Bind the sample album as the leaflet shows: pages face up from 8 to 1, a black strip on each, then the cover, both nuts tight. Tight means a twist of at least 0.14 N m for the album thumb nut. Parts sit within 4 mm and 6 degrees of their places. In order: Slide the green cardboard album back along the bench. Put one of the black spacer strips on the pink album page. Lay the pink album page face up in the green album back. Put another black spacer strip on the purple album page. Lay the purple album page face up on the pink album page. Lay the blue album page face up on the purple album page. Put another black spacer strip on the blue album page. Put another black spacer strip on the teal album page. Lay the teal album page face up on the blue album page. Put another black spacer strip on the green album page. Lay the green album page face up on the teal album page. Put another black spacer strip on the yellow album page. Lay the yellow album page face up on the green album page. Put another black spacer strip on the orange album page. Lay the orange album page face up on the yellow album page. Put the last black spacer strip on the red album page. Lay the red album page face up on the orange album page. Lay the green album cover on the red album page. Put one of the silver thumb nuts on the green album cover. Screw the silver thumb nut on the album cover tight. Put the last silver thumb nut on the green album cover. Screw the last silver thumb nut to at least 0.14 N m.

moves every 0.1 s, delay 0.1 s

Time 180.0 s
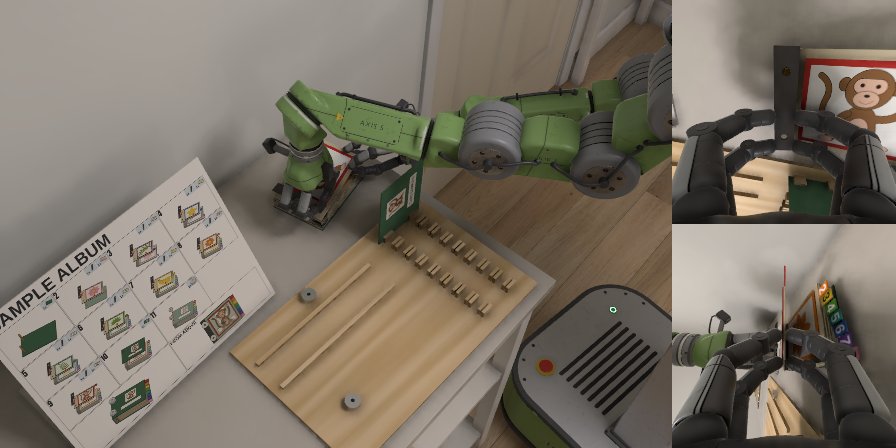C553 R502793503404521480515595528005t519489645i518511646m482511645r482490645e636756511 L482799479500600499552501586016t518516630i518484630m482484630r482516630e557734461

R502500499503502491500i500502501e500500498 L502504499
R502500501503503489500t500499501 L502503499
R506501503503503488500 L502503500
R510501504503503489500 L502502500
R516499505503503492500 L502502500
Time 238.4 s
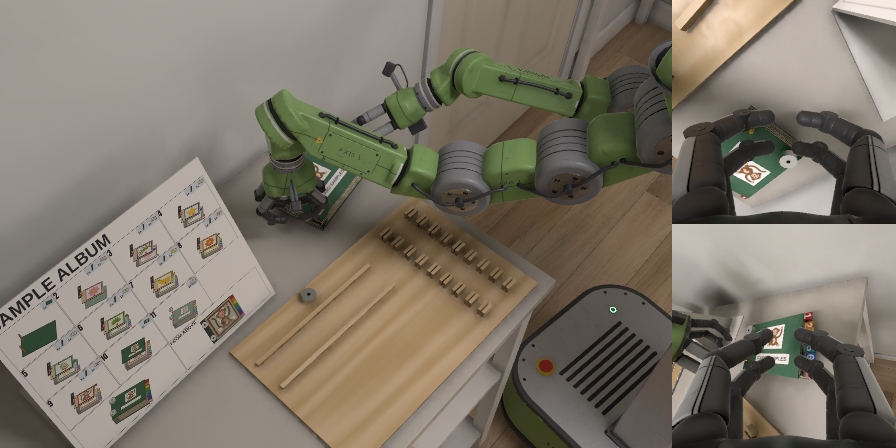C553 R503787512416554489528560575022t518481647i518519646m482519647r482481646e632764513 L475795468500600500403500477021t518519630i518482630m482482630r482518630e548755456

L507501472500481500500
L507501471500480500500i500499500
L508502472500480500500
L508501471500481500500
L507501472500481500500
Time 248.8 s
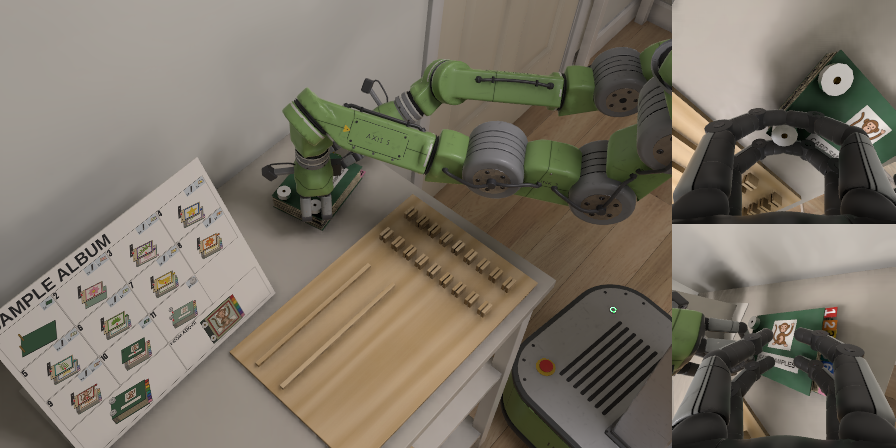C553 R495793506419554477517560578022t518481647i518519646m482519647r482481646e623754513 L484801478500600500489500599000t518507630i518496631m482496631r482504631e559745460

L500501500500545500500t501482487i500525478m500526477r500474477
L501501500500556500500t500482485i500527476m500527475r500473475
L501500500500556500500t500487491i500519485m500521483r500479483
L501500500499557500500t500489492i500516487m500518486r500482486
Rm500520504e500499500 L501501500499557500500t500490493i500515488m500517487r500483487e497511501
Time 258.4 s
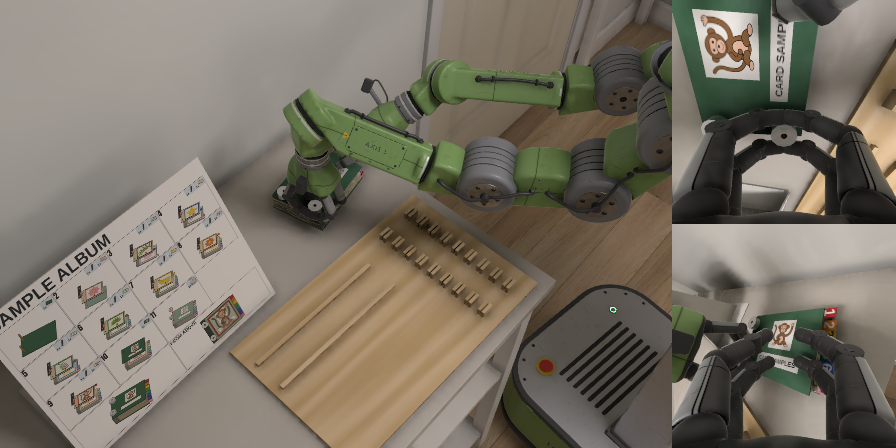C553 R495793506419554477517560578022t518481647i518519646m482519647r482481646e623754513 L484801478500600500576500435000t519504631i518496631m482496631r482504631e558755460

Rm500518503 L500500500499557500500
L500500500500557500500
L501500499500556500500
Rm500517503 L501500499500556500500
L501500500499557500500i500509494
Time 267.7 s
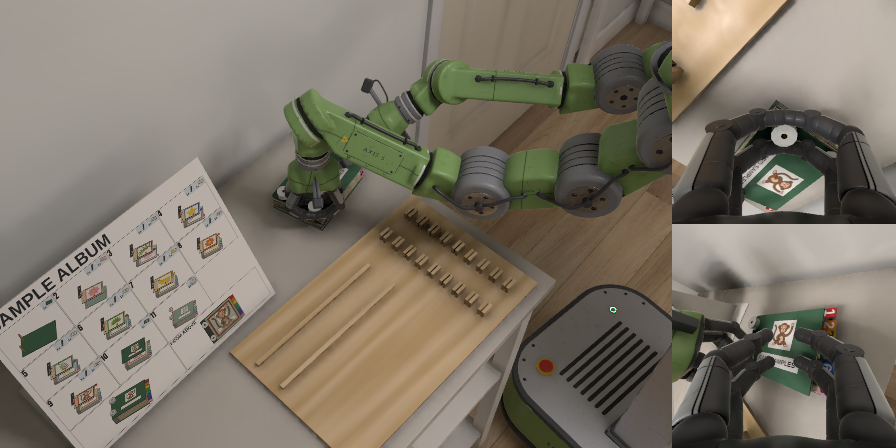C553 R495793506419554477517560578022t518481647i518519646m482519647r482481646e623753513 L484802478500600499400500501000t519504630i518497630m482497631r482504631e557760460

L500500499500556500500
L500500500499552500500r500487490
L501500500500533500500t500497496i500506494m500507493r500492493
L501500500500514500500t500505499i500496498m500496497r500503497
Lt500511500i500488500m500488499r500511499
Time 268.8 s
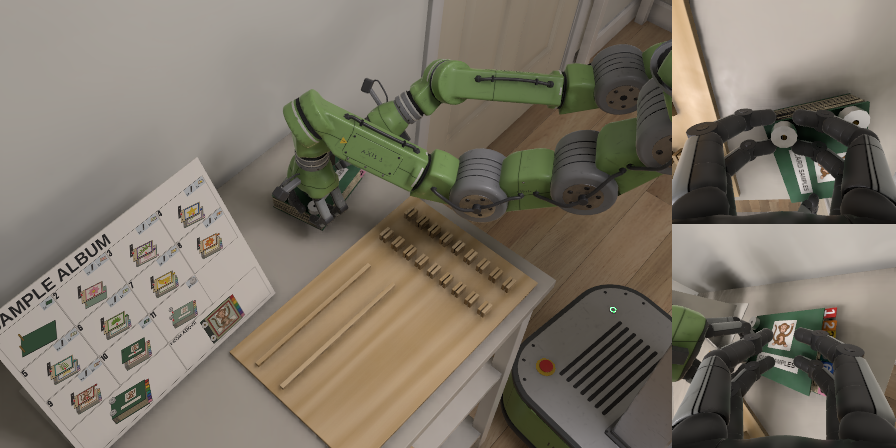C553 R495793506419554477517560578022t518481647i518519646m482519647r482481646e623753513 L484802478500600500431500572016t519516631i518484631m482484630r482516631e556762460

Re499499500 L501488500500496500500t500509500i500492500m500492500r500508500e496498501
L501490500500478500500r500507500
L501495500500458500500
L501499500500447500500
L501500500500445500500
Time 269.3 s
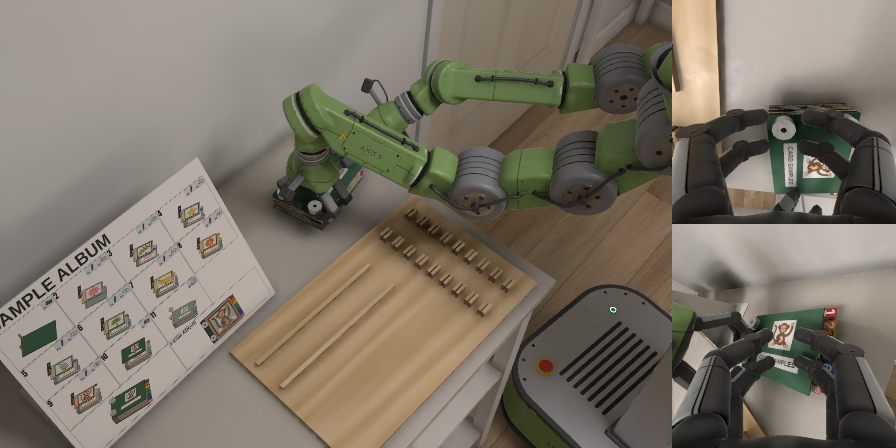C553 R495793506419554477517560578022t518481647i518519646m482519647r482481646e623752513 L484799478500600500413500549032t519525631i518476631m482476631r482524631e555760460

L501499500500445500500
L501499500500444500500
Re499499500 L501499500500444501500e501498500
L501500500500445501500
L501499500501445500500
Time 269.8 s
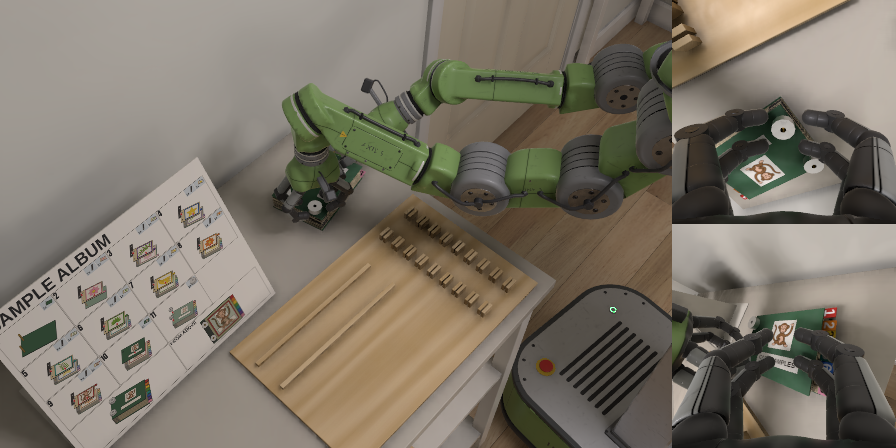C553 R495793506419554477517560578022t518481647i518519646m482519647r482481646e623752514 L484799478499600499416499445033t519525631i518476631m482476631r482524631e556758460

L501499500501445500500
L501499500500445500500
L501499500500445500500
L501500500500445500500e501494500
Re500503500 L501500500500445500500
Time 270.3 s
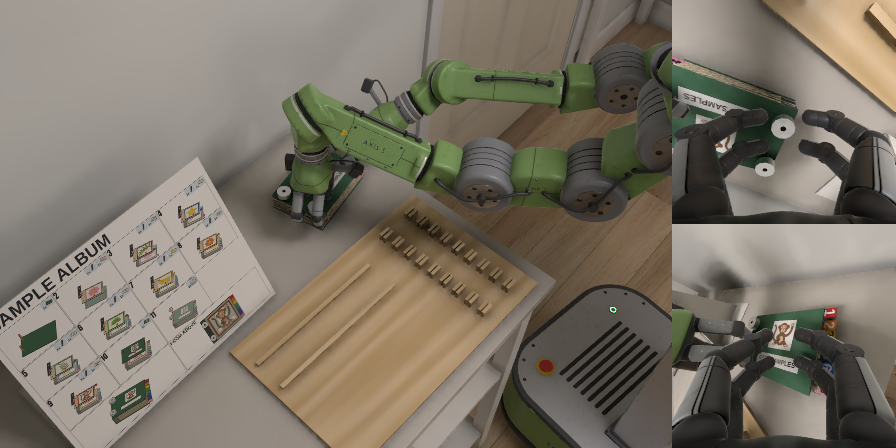C553 R495793506419554477517560578022t518481647i518519646m482519647r482481646e623752513 L484799478500600500489500401033t519525631i518476631m482476631r482525631e557754460

L501499500500444500500
L501499500500445501500
L501499500500445501500
L501500500500445500500e501493500
L501499500501445500500
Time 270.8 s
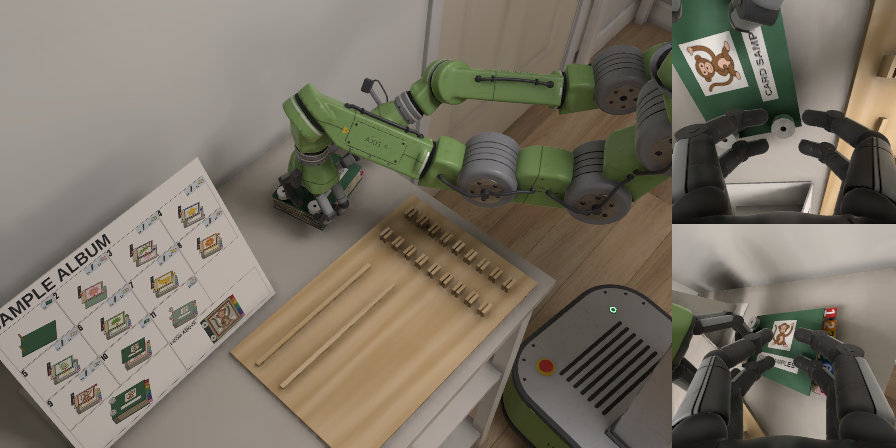C553 R495793506419554477517560578022t518481647i518519646m482519647r482481646e623753513 L484799478499600499577500436033t519525631i518476631m482476631r482525631e558751460

R503507500 L501500500501444500500
L501499500500444501500
L501499500500448501500e501493500
L502501498500467500500
L503504495500487500500
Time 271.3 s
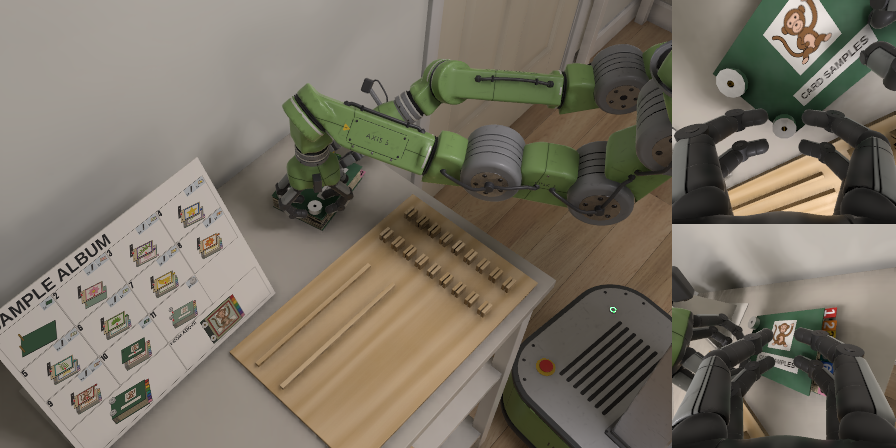C553 R495793506419554477517560578022t518481647i518519646m482519647r482481646e623752513 L484799478499600500596501528033t519525631i518476631m482476631r482524631e559747460

L504505494
L504504494
hold
hold
L501500500
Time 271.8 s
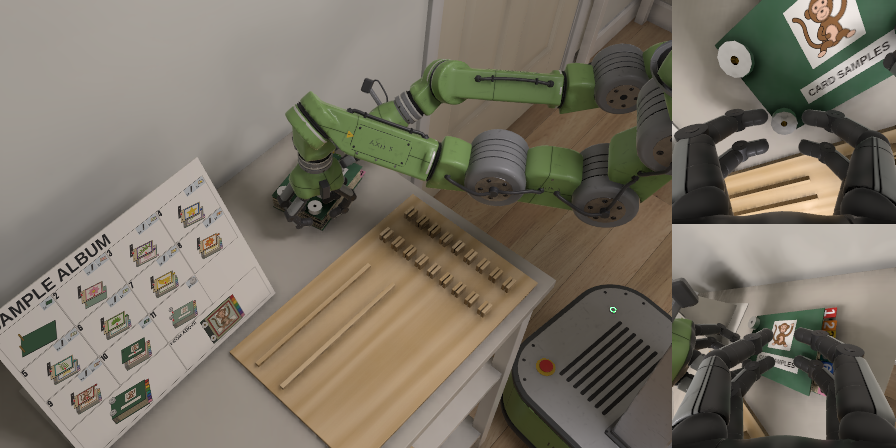C553 R495793506419554477517560578022t518481647i518519646m482519647r482481646e623752514 L485801475499600500592501539033t519525631i518476631m482476631r482524631e560748458

hold
hold
L502502498
L503504496
L503503496
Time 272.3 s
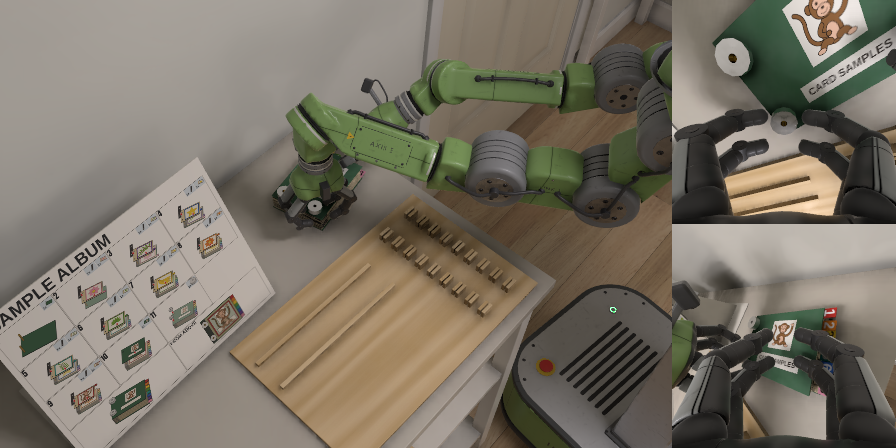C553 R495793506419554477517560578022t518481647i518519646m482519647r482481646e623752513 L486802475500600500592501539033t519525631i518476631m482476631r482524631e561748458

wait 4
Lt499499500
hold
hold
hold
L500499500500502500500t501500500
L499499500500503500500t501497500i500503500m500503500r500497500
Lt500495500i500505500m500505500r500495500
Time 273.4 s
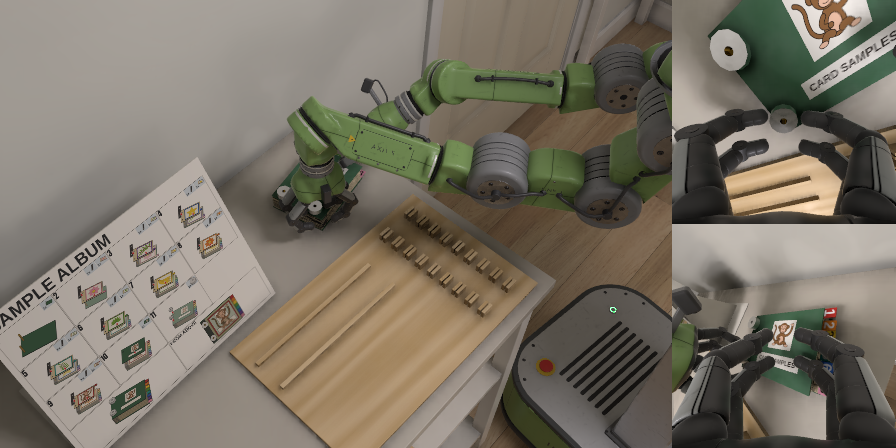C553 R495793506419554477517560578022t518481647i518519646m482519647r482481646e623752514 L486802474500600500593501538032t518524631i518476631m482476631r482525631e561749458

L500499499500501500500i500505500m500505500r500495500
Lt500497500i500505500m500505500r500495500
Lt500503500i500505500m500505500r500495500
Li500501499m500505500r500495500
L501500500i500500499m500505500r500495500
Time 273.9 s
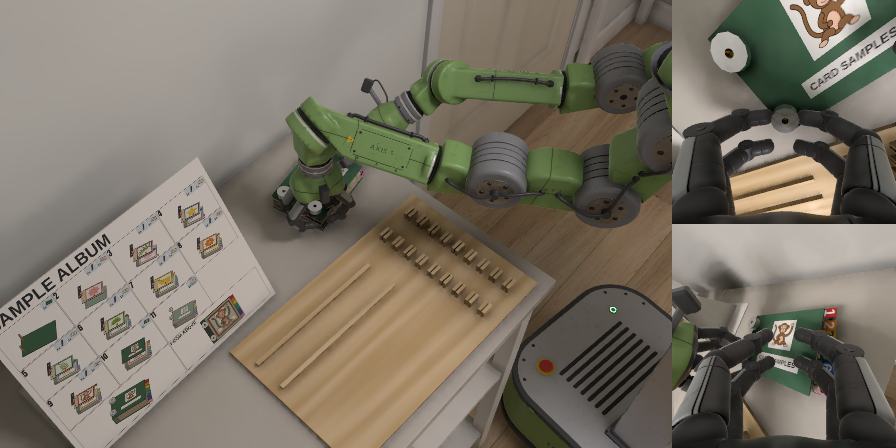C553 R495793506419554477517560578022t518481647i518519646m482519647r482481646e623752513 L486802474500600500593500536023t518521631i518482631m482483631r482517631e561749458

Lm500505500r500495500
Lm500505500r500495500
Lm500505500r500495500
Lm500505500r500495500
Lm500505500r500495500
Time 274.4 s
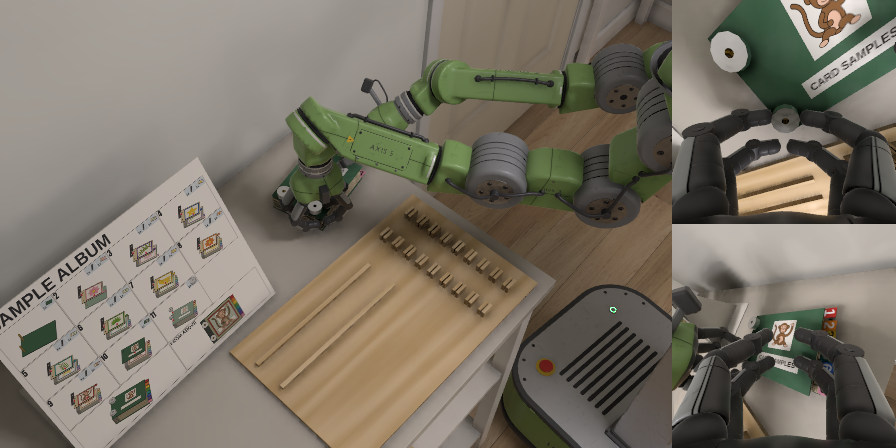C553 R495793506419554477517560578022t518481647i518519646m482519647r482481646e623752513 L486802474500600500593500536025t518523631i518481631m482491631r482510631e561749458

Lt500496499m500501499r500499499
Lt500489496i500512494m500510493r500490493
Lt500482491i500522486m500519484r500481484
Lt500480488i500528480m500524479r500475479
L500499500500503500500i500527482m500523481r500477481
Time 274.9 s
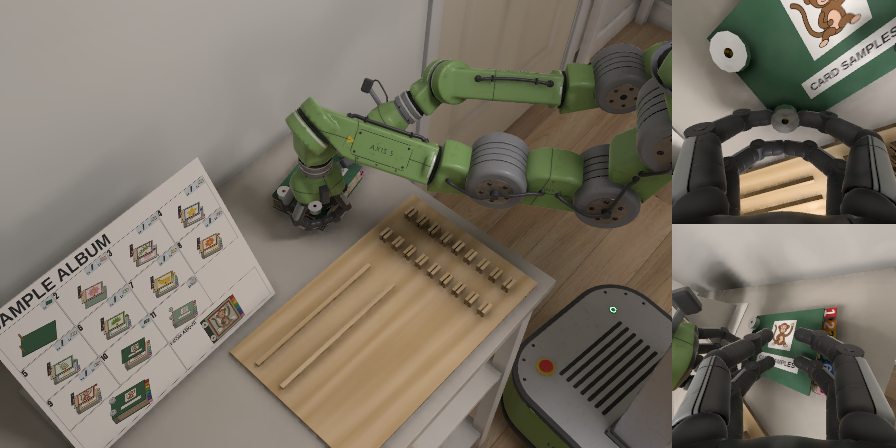C553 R495793506419554477517560578022t518481647i518519646m482519647r482481646e623752513 L486802474500600500593500536018t518518630i518483629m482495628r482505628e561749458

L498498500500518500500t501480488i500528481m500525481r500475481
L496498499500535500500
Re499499500 L494498500500545500500e492506501
L494498501500546500500
L494498502500546500500
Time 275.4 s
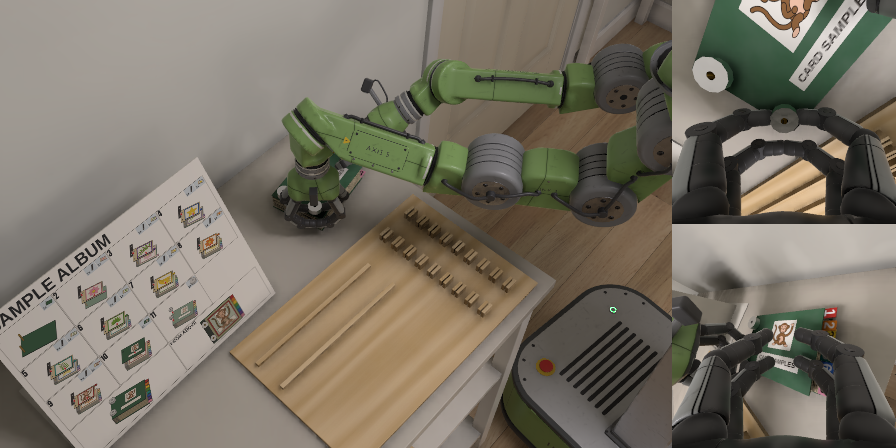C553 R495793506419554477517559578022t518481647i518519646m482519647r482481646e623752514 L484802473500600499599500487018t520517630i518483629m482495629r482505629e558751458

L495498503500546500500
L496498504500547500500
L497499505500547500500
L497499506501546500500
L498498506501546500500
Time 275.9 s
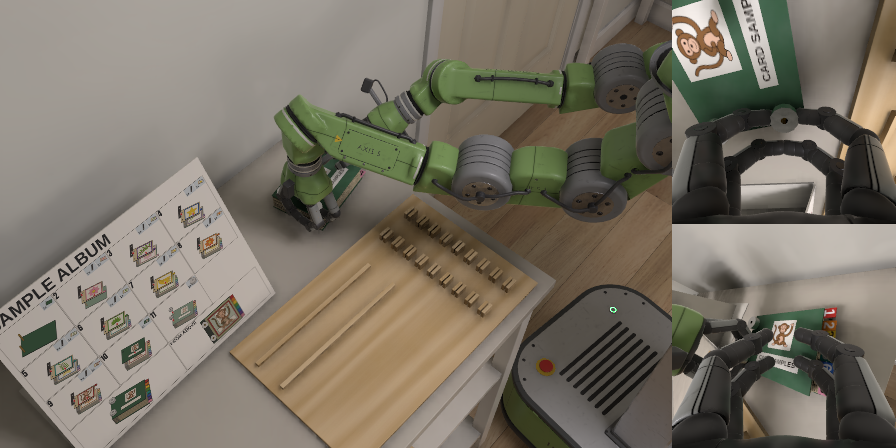C553 R495793506419554477518559578022t518481647i518519646m482519647r482481646e623752514 L481802475500600499564499423018t520517630i518483629m482495629r482505629e555752459

L500498507500547500500
L501498507500545500500
L501499505500536500500t498481488i501529481r500475479
L501499503500526500500
L502498503500521500500i501529481
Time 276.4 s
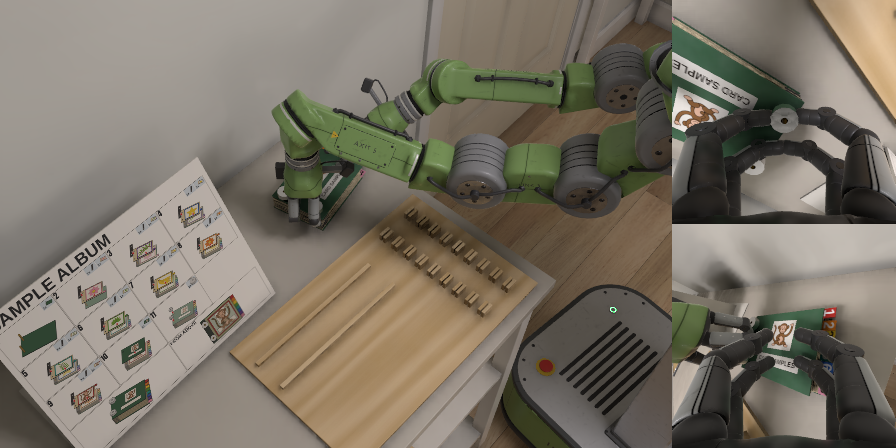C553 R495793506419554477518559578022t518481647i518519646m482519647r482481646e623752513 L480802478500600500493500400018t520517630i518483630m482495629r482505629e554753460

L502499503500520500500i501530480
L502499503500520500500t499481486i501530480
Re499499500 L502499502500520500500i502530480e499505501
L503499502500521500500i502530480
L503498502500520500500t501481488i502530480
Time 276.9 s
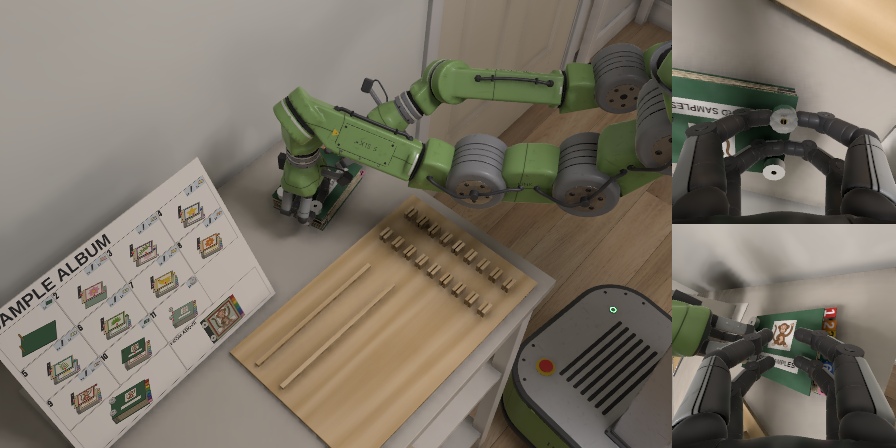C553 R495793506419554477517560578022t518481647i518519646m482519647r482481646e623752513 L480802480500600500455500411018t517516630i518482630m482495629r482505629e554755461

L502498501500513500500i501529481
Lt501485492i501524487m500520486r500480486
Lt500495497i500510497m500508496r500492496
Lt500501499i500501500m500501500r500499500
Lt500501499i500500499m500499500r500501500
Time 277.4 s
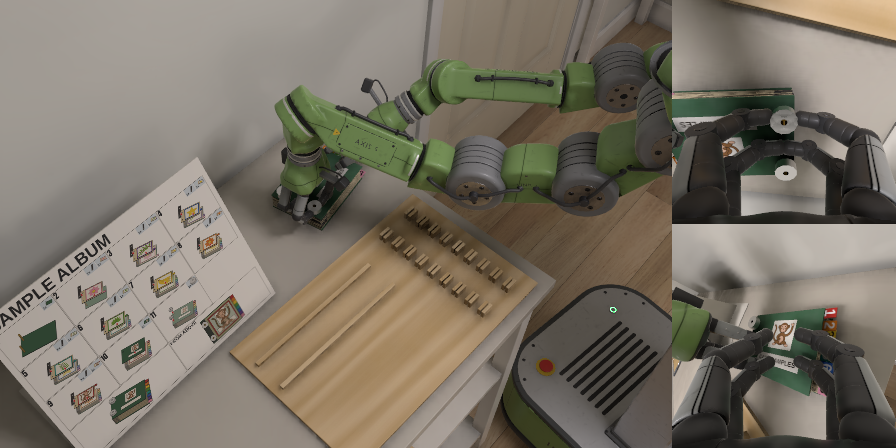C553 R495793506419554477517560578022t518481647i518519646m482519647r482481646e623752513 L481802480500600500442500418022t517519631i518480632m482494630r482506630e554755462

Lt500501499i500500499m500499499r500501499
Lt499502500i500499499m500498499r500502499
Lt500506501i500496499m500493500r500506500
Lt501510501i500493499m500485501r500515501
Lt501507500m500485501r500515501
Lt501502499i500498500
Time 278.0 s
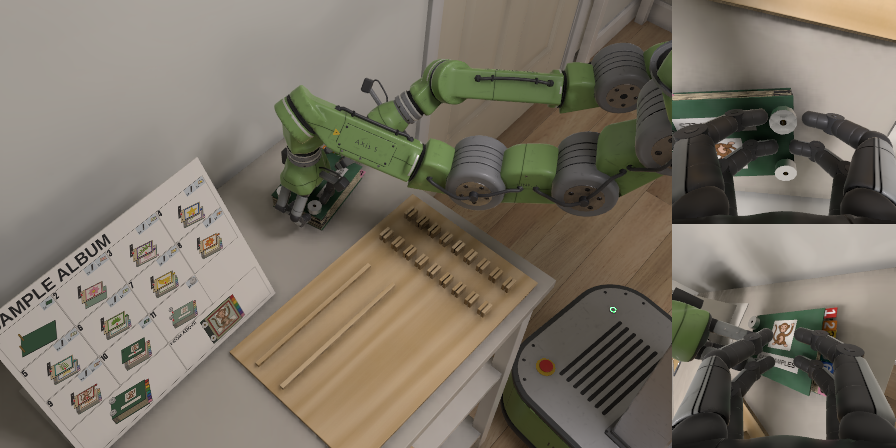C553 R495793506419554477517560578022t518481647i518519646m482519647r482481646e623752513 L481802480500600500442500419036t518527631i518475631m482483630r482517631e554755461

Lt501498499i500502500m500495500
Lt500496500
Lm500499500
hold
hold
hold
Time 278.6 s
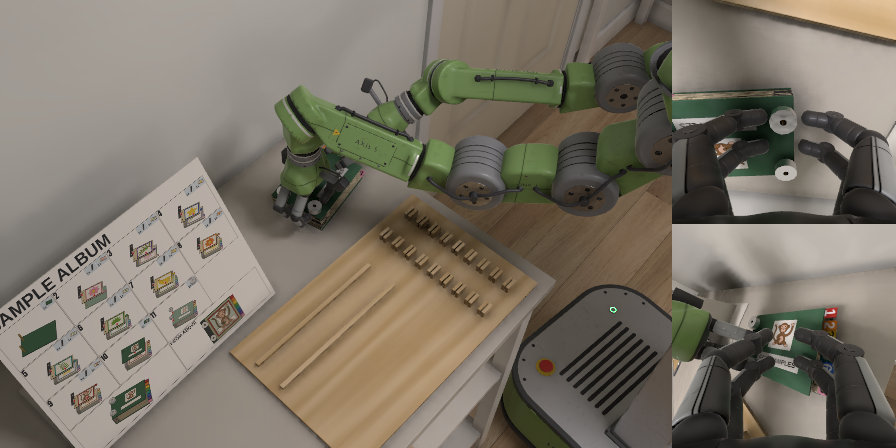C553 R495793506419554477517560578022t518481647i518519646m482519647r482481646e623752513 L481802480500600500442500419033t518524631i518475630m482476630r482524631e554755461

L501500500500495500500
L500500500500490500500
L500499499500487500500
L500499499500486500500
L500499499500486500500
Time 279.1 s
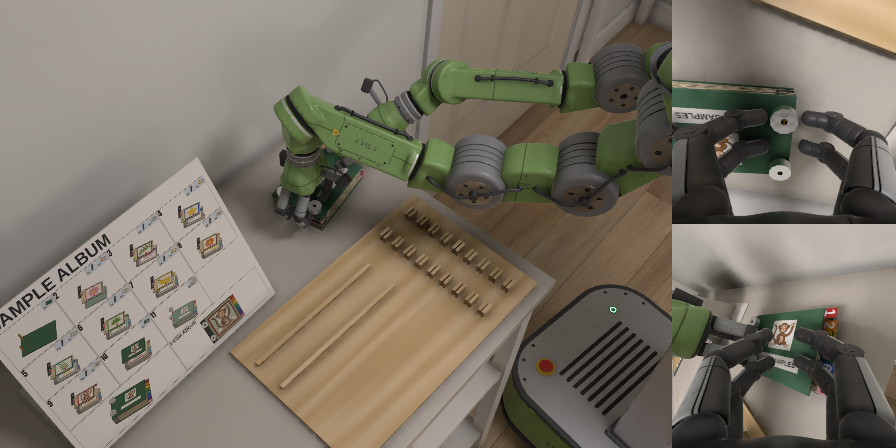C553 R495793506419554477517560578022t518481647i518519646m482519647r482481646e623752513 L480802480500600500456500410032t518524631i518475630m482476630r482524631e554754461

L500499500500487500500
L500499500500492500500
hold
hold
Lt500498500i500503500m500503500r500497500
Lt500496500i500505500m500505500r500495500
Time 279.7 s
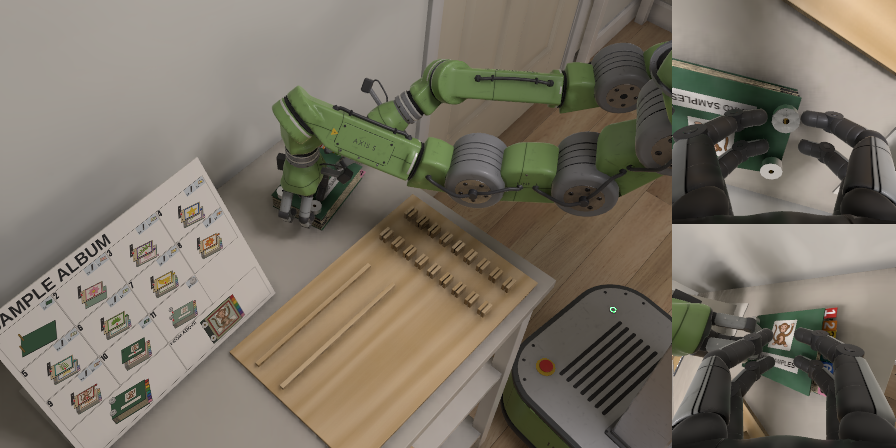C553 R495793506419554477517560578022t518481647i518519646m482519647r482481646e623752514 L480802480500600500468500405032t518524631i518476630m482476630r482524631e554753461

Lr500495500
Lt500497500i500505500m500505500r500495500
Lt500502500i500505500m500505500r500495500
Li500505500m500505500r500495500
Li500499500m500505500r500495500
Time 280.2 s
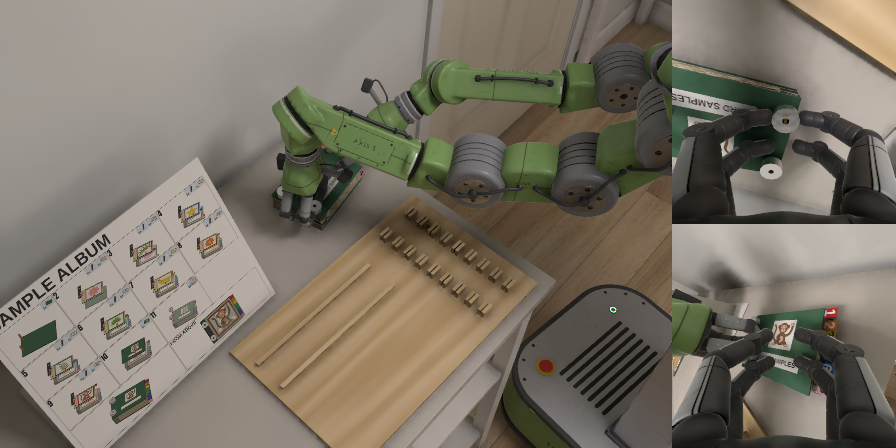C553 R495793506419554477517560578022t518481647i518519646m482519647r482481646e623752514 L480802480500600500467500405024t518522631i518483631m482484630r482516631e554753461

Li500499500m500505500r500495500
Lm500505500r500495500
Lm500505500r500495500
Lm500505500r500495500
Lm500505500r500495500
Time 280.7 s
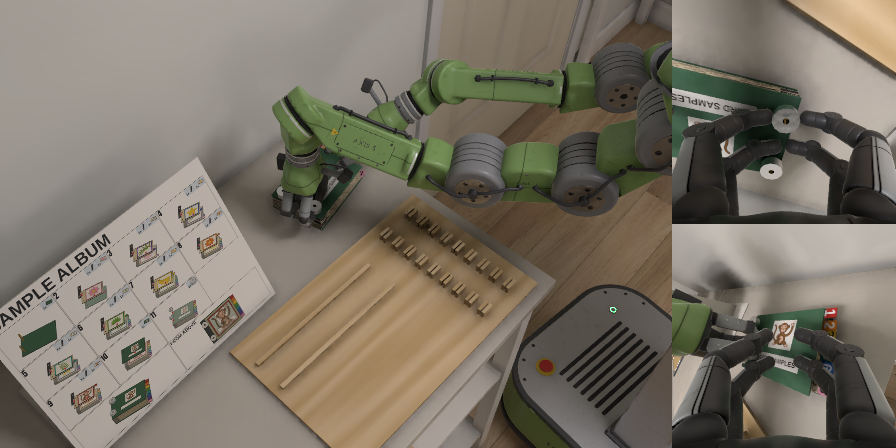C553 R495793506419554477517560578022t518481647i518519646m482519647r482481646e623752514 L480802480500600499467500405025t518523631i518481631m482492631r482508631e554753461

Lt500496500i500501500m500501500r500499500
Lt500488496i500513494m500510493r500489493
Lt500481490i500523486m500520484r500479483
Lt501479487i500529479m500526478r500474477
L501499500500501500500i500528480m500525480r500475479
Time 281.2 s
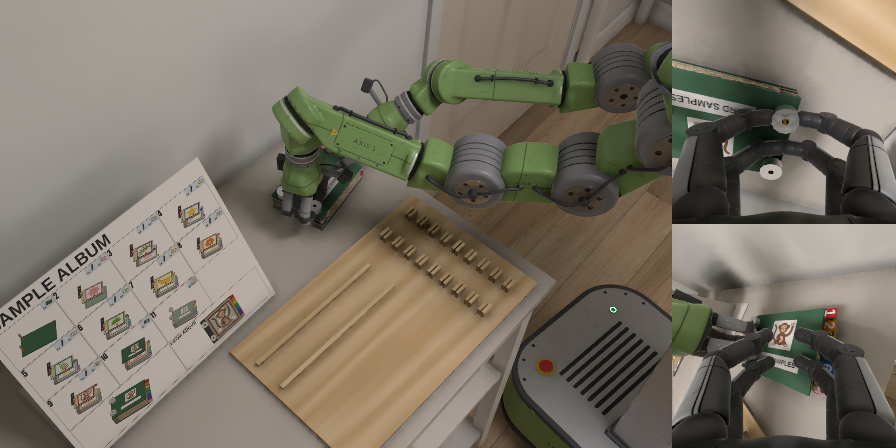C553 R495793506419554477517559578022t518481647i518519646m482519647r482481646e623752514 L480802480500600499467500405018t518518630i518484630m482495629r482505629e554754461

L502498501500507500500t500480488
L502498502500514500500i500528481m500525480
L502498503500517500500
L502498503500517500500
L502499502500512500500
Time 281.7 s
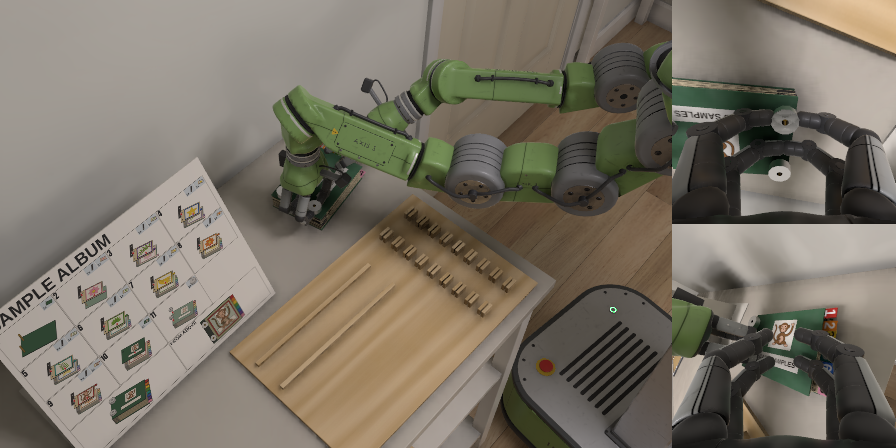C553 R495793506419554477517559578022t518481647i518519646m482519647r482481646e623752513 L480802481500600499451500413018t517518630i518483630m482495629r482505629e554754462

Lt501484491i500523487m500520486r500480485
Lt501495497i500509497m500508496r500492496
Lt500502500i500497501m500501500r500499500
Lt499510504i500487506m500499500r500501500
Rm500514502 Li500489504m500498499r500501499
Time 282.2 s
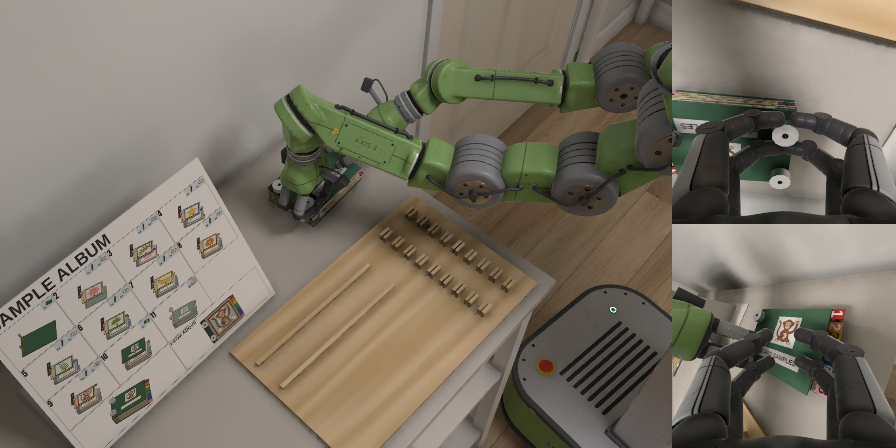C553 R495793506419554477517559579022t518481647i518519646m482520647r482481646e623752514 L481802481500600500444500417014t517517630i518487629m482493630r482506630e554754462

Lt500507501i500491502m500493500r500507500
Rm500513502 Lt501510500i500490500m500484500r500517500
Rm500513503 Lt501507500i500493500m500485501
Lt501502500i500497500
Lt501497500m500495501
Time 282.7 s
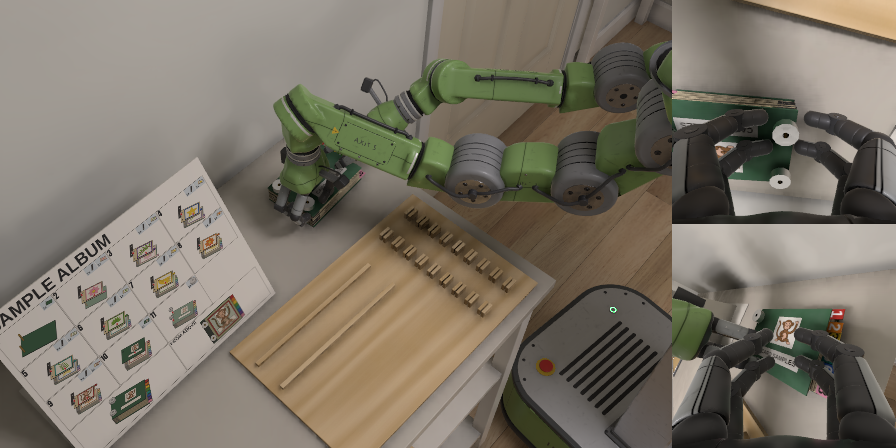C553 R495793506419554477517559579022t518481647i518519646m482520647r482481646e623752514 L481802481500600499444500417035t518527631i518476630m482479630r482521630e554754462

L501499500
Lr500501500
Rm500512503
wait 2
Rm500512503 L499499500500498501500
L497499501500496501500
L496499502500495500500
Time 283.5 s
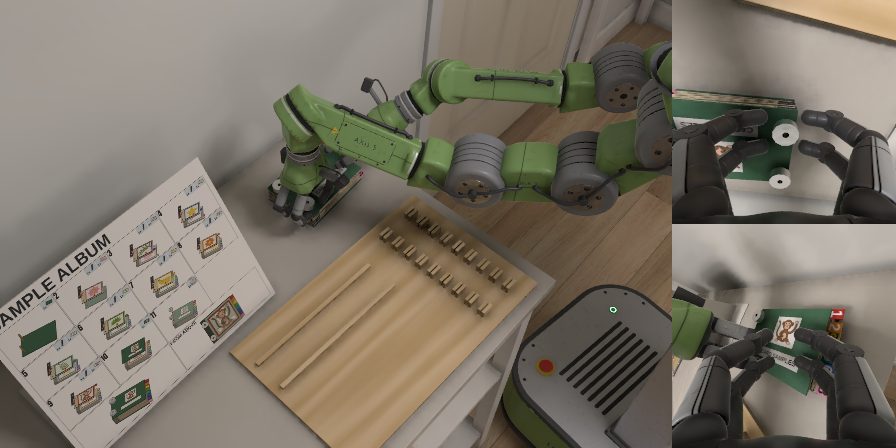C553 R495793506419554477517559579022t518481647i518519646m482520647r482481646e623752514 L480802481500600499445499417032t519524631i518476630m482476631r482524630e554754462

Rm500511503 L496499502500495500500
L496499502500495500500
L496499502500495500500
L496499502500495500500
L497499502500495501500
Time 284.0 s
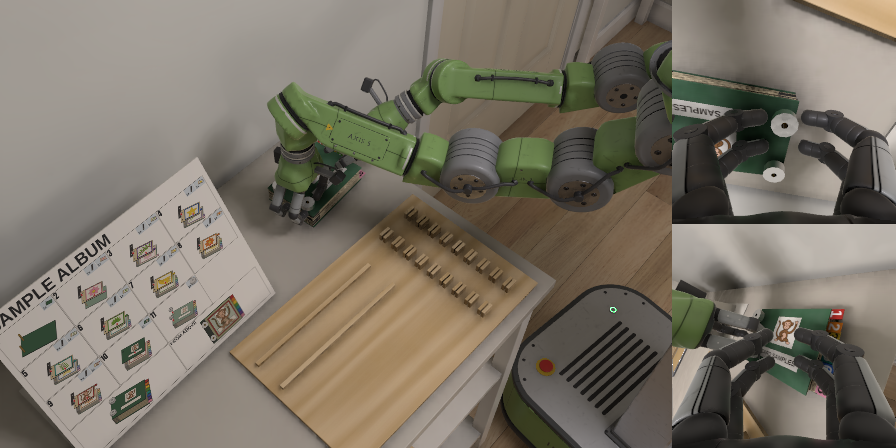C553 R495793506419554477517559579022t518481647i518519646m482519647r482481646e623752514 L478802482500600499452500412032t519524631i518476630m482476631r482524630e551752463

L499499501
hold
hold
L500500500
L500500501t500497500i500502500m500503500r500498500
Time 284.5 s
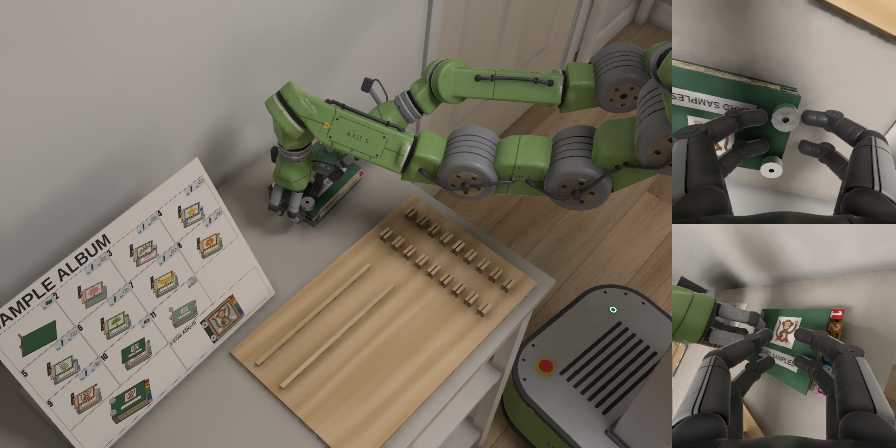C553 R495793506419554477517559579022t518481647i518519646m482519647r482481646e623752514 L476802483500600499456499410032t519524631i518476630m482476631r482524630e551751463

Rm500511502 L500499501t500495500i500505500m500505500r500495500
Lm500505500
Lt500497500i500505500m500505500r500495500
Lt500502500i500505501m500505500r500495501
Lm500505500
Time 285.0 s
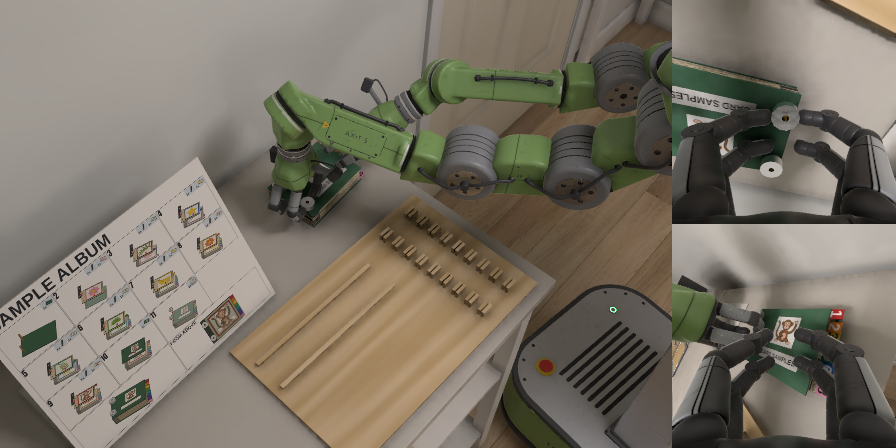C553 R495793506419554477517559579022t518481647i518519646m482519647r482481646e623752514 L476802483500600499456499410023t519521631i518482631m482483631r482518630e550750463

Li500499500m500505500r500495500
Lm500505500r500494500
Lm500505500
Lm500505500r500495500
Lm500505500r500494500
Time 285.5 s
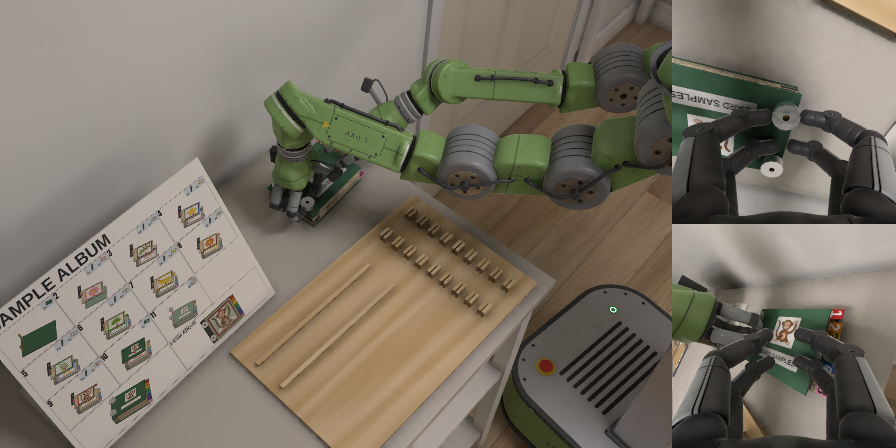C553 R495793506419554477517559579022t518481647i518519646m482519647r482481646e623752514 L476802483500600499456499410025t519522631i518481631m482490631r482511631e550750463

Lm500505500r500495500
Lt500496499i500502499m500501499r500499499
Lt500488496i500513494m500511493r500489493
Lt500495500i500502500m500503500r500497500
Lt500494498i500506498m500506497r500494497
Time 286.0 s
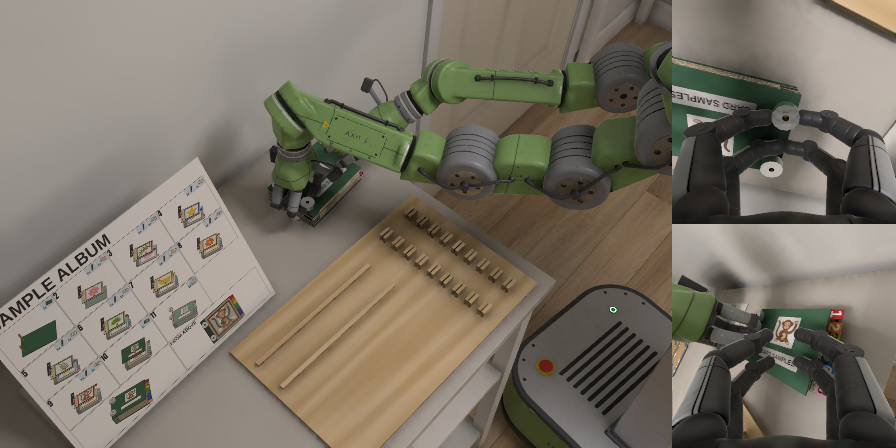C553 R495793506419554477517559579022t518481647i518519646m482519647r482481646e623752514 L476802483500600499456499410020t519519631i518482630m482494630r482506630e550750463

Lt500487493i500517490m500516489r500484488
Lt500480487i500527481m500525478r500475478
L501499500500501500500t499480486i500528480m500526477r500474477
L502499501500506500500t499479487i500528481r500474478
Rm500511503 L503499502500511500500m500526479
L503499503500514500500
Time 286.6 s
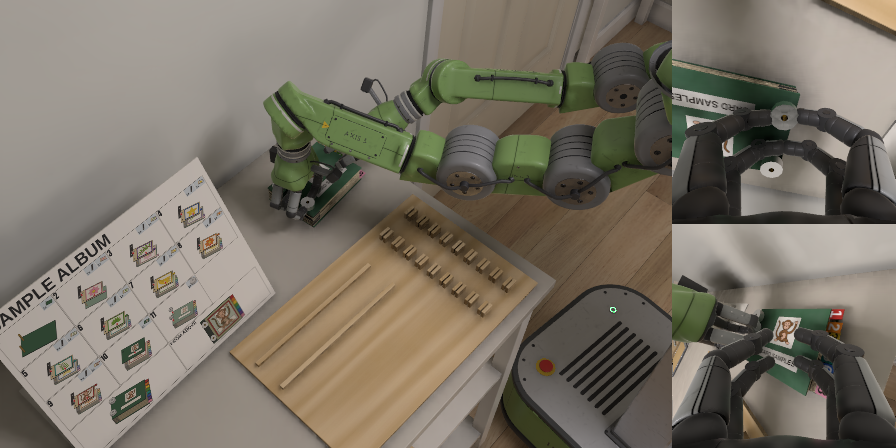C553 R495793506419554477517559579022t518481647i518519646m482519647r482481646e623752514 L476802483500600499451499413018t520517631i518483630m482495629r482505629e550751463

L503499503500514500500t499480486
L502499502500510500500
Lt500484491i500523487m500521485r500479485
Lt500494498i500509497m500508496r500492496
Lt499500500i500501500m500501500r500499500
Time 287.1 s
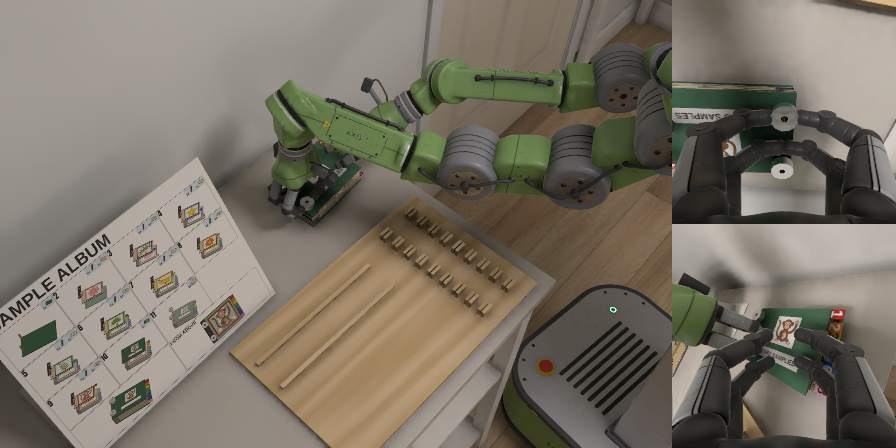C553 R495793506419554477517559579022t518481647i518519646m482519647r482481646e623752514 L477802484500600499439499421018t519517631i518483630m482495629r482505630e551751464

Lt500501499i500499500m500499500r500501500
Rm500510502 Li500499499m500499499r500501499
Lt500501499i500498499m500498499r500502499
Lt500504499i500495499m500493499r500506499
Rm500510503 Lt500509499i500488500m500484500r500516500
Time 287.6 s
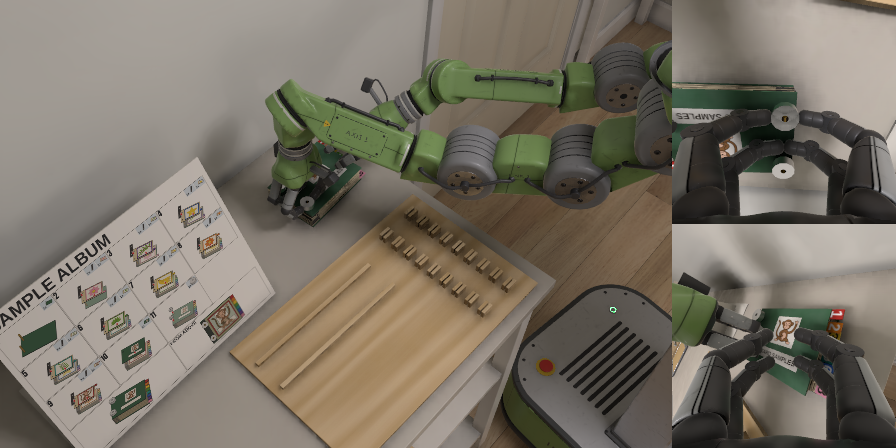C553 R495793506419554477517559579022t518481647i518519646m482519646r482481646e623752514 L477802484500600499438499422026t518522631i518479630m482491629r482509630e551751464

Lt500507501i500491501m500485501
Lt500501500i500496501m500489501
Lt500497500i500502500
Li500504500r500502500
hold
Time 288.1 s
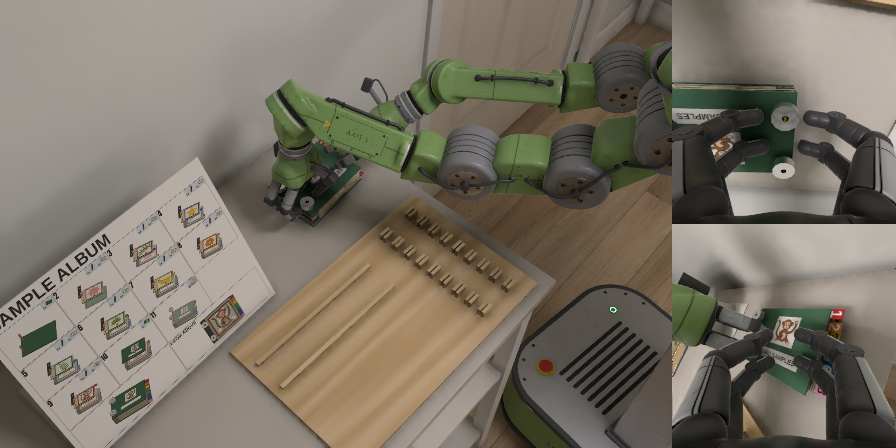C553 R495793506419554477517559579022t518481647i518519646m482519647r482481646e623752514 L477802484500600499438499422037t518526630i518473630m482476630r482524630e551751464

hold
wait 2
R503505498m500511502 L501496500
R503501498 L501492500
R504495499 L501486500
R505489499t500497500i500503500m500512502r500497500 L501481498t500503500i500497500m500496500r500503500
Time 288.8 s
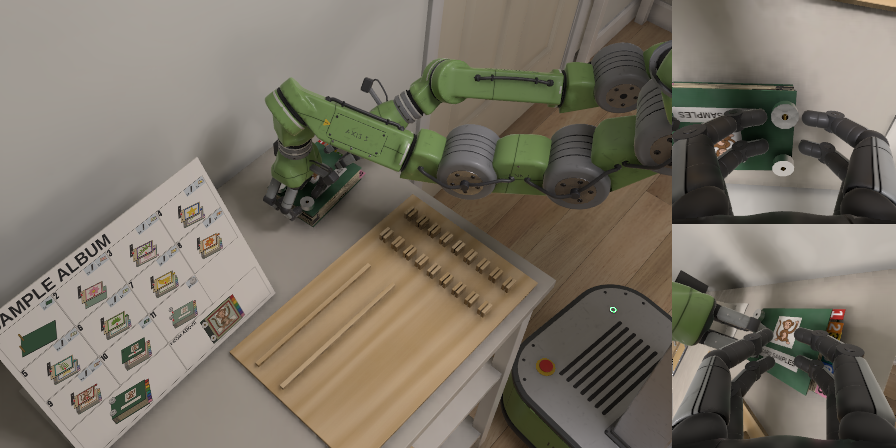C553 R495793506419554477518559579022t518481647i518519646m482521647r482481646e623752513 L476800484500600499438499422034t518525630i518475630m482476630r482524630e550750464

R511481499t500491500i500509500m500517500r500491500 L502475492t500508502i500492502m500491502r500509502
R517476498t500487500i500513500r500487500 L501472484
R525473498m500503498 L500472476i500495501m500495501
R529471497m500497499 L499474471r500502500
R530472497 L499476470
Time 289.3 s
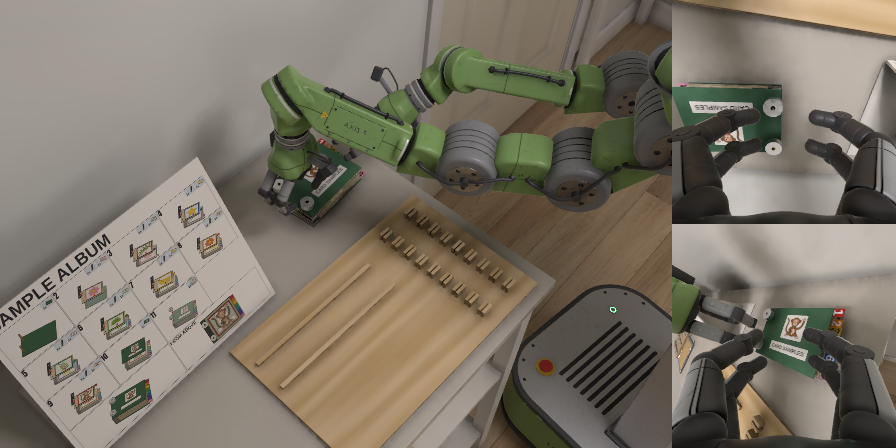C553 R501784506419554477518559578045t518469647i518531647m482537647r482469646e629757513 L476789478499600499438499422048t518532632i518468632m482468632r482532632e550745461

R529473497 L499477471
R525477497e509504500 L499481476e496483488
R520481498e510505499 L500484481
R514487498 L500489487
R510493499 L501494491
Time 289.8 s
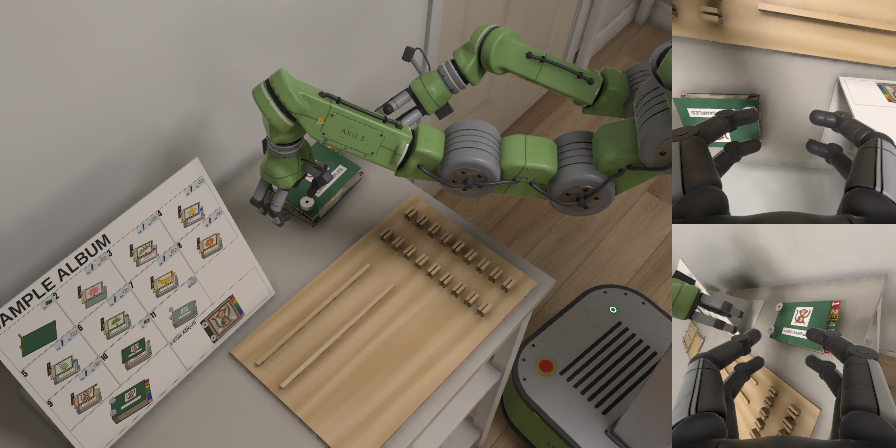C553 R514772504419554478518559578049t518467647i518533647m482534647r482467646e639762512 L474779465500600499438499422050t518533632i518467632m482467632r482533632e548738455

L501496496500500500500
hold
hold
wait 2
L503498500
hold
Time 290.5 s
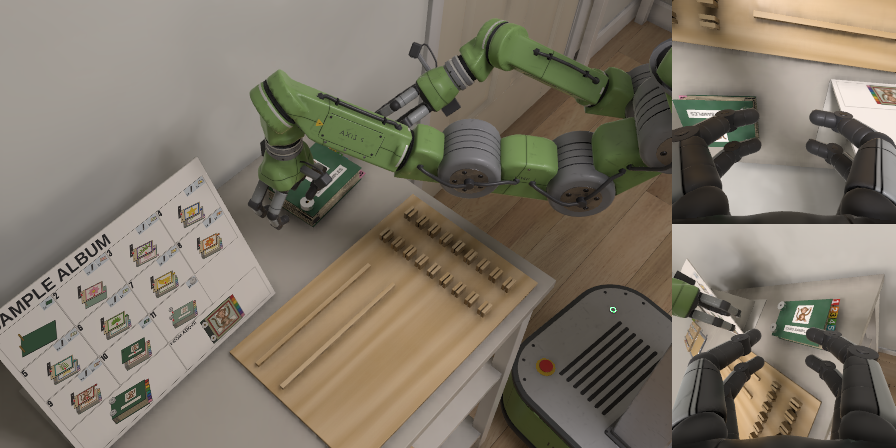C553 R516770504419554477518559578049t518467647i518533647m482534647r482467646e640763512 L474777463500600499438499422050t518533632i518467632m482467632r482533632e548737454

hold
hold
hold
hold
hold
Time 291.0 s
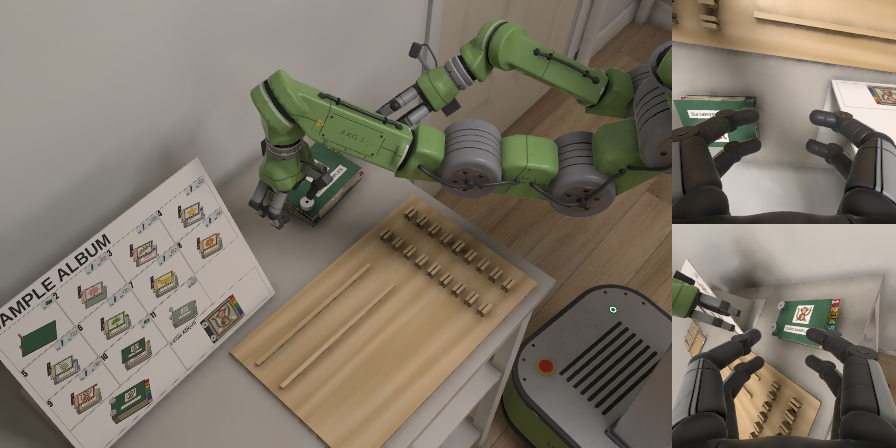C553 R516770504419554477518559578049t518467647i518533647m482534647r482467646e640763512 L474777463500600499438499422050t518533632i518467632m482467632r482533632e548737454

hold
hold
hold
